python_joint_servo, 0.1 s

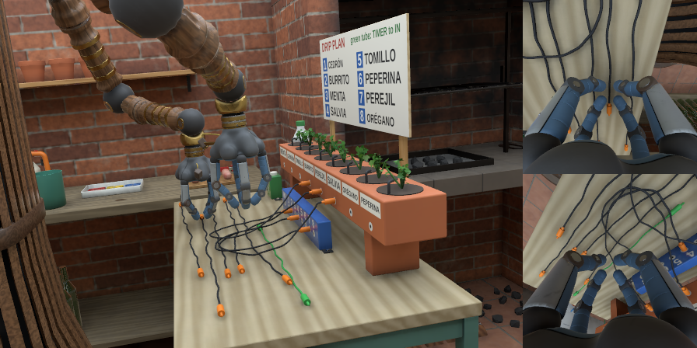R joints 49 65 -119 110 53 -75 73, 531 -159 145, 3 -2 -100, 100 0 3, 27, tips 0 -23 179, 23 0 179, 0 23 179, -23 0 179. L joints 73 39 -127 108 30 -83 103, 430 151 42, 0 0 -100, -69 -72 0, 27, tips 0 23 179, 23 0 179, 0 -23 179, -23 0 179. Torso joints 644. Base. Camera 402 -1271 434, 15 97 -20, 98 -17 -9
right.servo_j([0.856, 1.133, -2.080, 1.919, 0.923, -1.304, 1.274])
right.gripper.move(0.027)
right.move_thumb(0.000, -0.023, 0.179)
right.move_index(0.023, 0.000, 0.179)
right.move_middle(0.000, 0.023, 0.179)
right.move_ring(-0.023, 0.000, 0.179)
left.servo_j([1.270, 0.683, -2.215, 1.890, 0.531, -1.452, 1.804])
left.gripper.move(0.027)
left.move_thumb(0.000, 0.023, 0.179)
left.move_index(0.023, 0.000, 0.179)
left.move_middle(0.000, -0.023, 0.179)
left.move_ring(-0.023, 0.000, 0.179)
torso.move(0.644)
base.move(0.000, 0.000, 0.000)

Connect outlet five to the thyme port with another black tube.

right.servo_j([0.990, 1.123, -2.121, 1.966, 0.894, -1.309, 1.401])
right.gripper.move(0.026)
right.move_thumb(0.000, -0.023, 0.180)
right.move_middle(0.000, 0.023, 0.178)
left.servo_j([1.270, 0.683, -2.214, 1.892, 0.532, -1.454, 1.804])
left.move_thumb(0.000, 0.023, 0.180)
torso.move(0.643)
